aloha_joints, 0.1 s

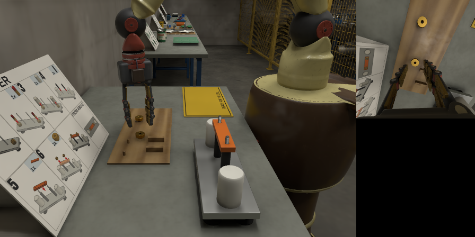R joints 6 18 33 89 2 40 -99, 592 -54 73, -2 2 -100, -100 -2 2, 48. Torso joints 258. Camera 731 699 410, -30 -86 -41, -94 33 0
[0.106, 0.319, 0.578, 1.561, 0.033, 0.703, -1.722, 0.37, 0.258]

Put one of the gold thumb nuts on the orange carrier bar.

[0.105, 0.333, 0.596, 1.561, 0.022, 0.656, -1.748, 0.37, 0.258]
